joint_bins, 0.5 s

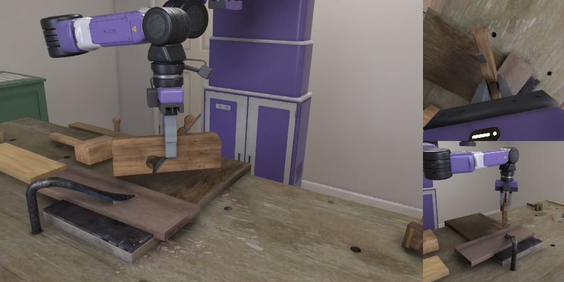R joints 22 83 -86 115 85 -96 137, 698 235 149, 0 1 -100, 70 71 0, 25. Torso joints 461. Camera 1299 701 436, -81 -48 -33, -52 85 2

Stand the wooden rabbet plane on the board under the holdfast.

181 125 128 126 126 126 131 0 128
